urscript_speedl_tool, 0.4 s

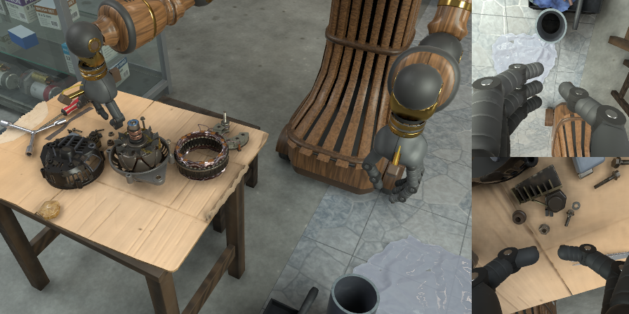R -329 706 904, 1 100 6, -70 -4 72, 19, tips 0 -21 129, 23 100 132, 0 15 130, -23 102 129. L 288 665 631, 0 100 0, -88 0 48, 18, tips 0 19 145, 23 -17 146, 0 -17 146, -23 -17 146. Camera 1242, -1 68 74, 100 2 0

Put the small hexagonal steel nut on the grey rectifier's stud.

speedl(in_tool([0.019, -0.016, 0.013, 0.02, 0.02, -0.39]), a=5) # right
rq_move(221) # right
set_thumb([0.000, 0.005, 0.002]) # right
set_index([0.000, 0.002, -0.002]) # right
set_middle([0.000, 0.012, 0.006]) # right
set_ring([0.000, 0.004, -0.006]) # right
speedl(in_tool([0.000, 0.000, 0.000, 0.00, 0.00, 0.00]), a=5) # left
rq_move(218) # left
set_thumb([0.000, 0.000, 0.000]) # left
set_index([0.000, 0.000, 0.000]) # left
set_middle([0.000, 0.000, 0.000]) # left
set_ring([0.000, 0.000, 0.000]) # left
